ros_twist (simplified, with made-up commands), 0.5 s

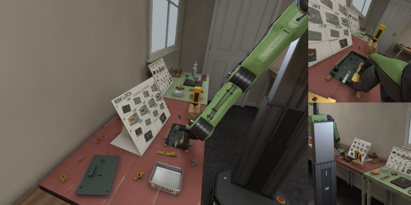R 298 -492 48, -6 -21 -98, -98 -15 10, 12, tips 16 28 124, 15 65 126, 6 45 63, -10 43 56. Base. Camera 881 -396 550, -81 -38 -45, -44 90 3

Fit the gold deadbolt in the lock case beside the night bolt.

twist: {linear: {x: 0.000, y: 0.000, z: -0.004}, angular: {x: 0.00, y: 0.00, z: 0.00}}
gripper: {position: 0.000}
thumb: {thumb_x: -0.003, thumb_y: 0.000, thumb_z: 0.000}
index: {index_x: 0.000, index_y: 0.000, index_z: 0.000}
middle: {middle_x: 0.000, middle_y: 0.000, middle_z: 0.000}
ring: {ring_x: 0.000, ring_y: 0.000, ring_z: 0.000}
cmd_vel: {linear: {x: 0.000, y: 0.000}, angular: {z: 0.000}}
